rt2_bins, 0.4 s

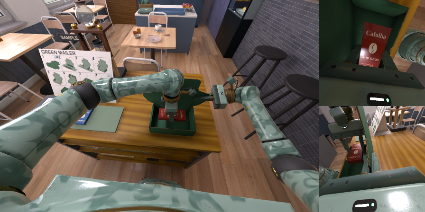R 516 -143 951, 4 97 -24, 99 -2 10, 2. L 442 -28 900, 0 -11 -99, -100 1 0, 60. Base. Head 6 53. Camera 147 7 1346, 60 6 -80, 10 -100 0

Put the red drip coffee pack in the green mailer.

0 128 128 128 128 128 128 255 130 128 101 128 128 128 118 128 128 128 128 128
